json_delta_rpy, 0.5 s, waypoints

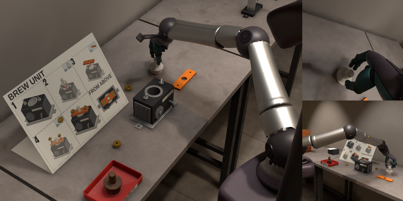R 799 -133 75, 0 0 -100, 93 -37 0, 36, tips 15 21 124, 24 73 125, 6 72 125, -10 40 66, -21 39 60. Base. Camera -381 792 1167, 60 -45 -66, -61 -79 0

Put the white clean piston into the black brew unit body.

{"arm": {"position": {"x": 0.0, "y": 0.0, "z": -10.0}, "rotation": {"roll": 0.1, "pitch": -0.1, "yaw": 0.2}, "grip": 0.30, "thumb": {"thumb_x": 0.0, "thumb_y": 6.0, "thumb_z": 0.0}, "index": {"index_x": 0.0, "index_y": -6.0, "index_z": 0.0}, "middle": {"middle_x": 0.0, "middle_y": -5.0, "middle_z": 0.0}, "little": {"little_x": 0.3, "little_y": 0.0, "little_z": 0.2}}, "base": {"forward": 0.2, "left": -0.1, "turn_left": 0.0}}
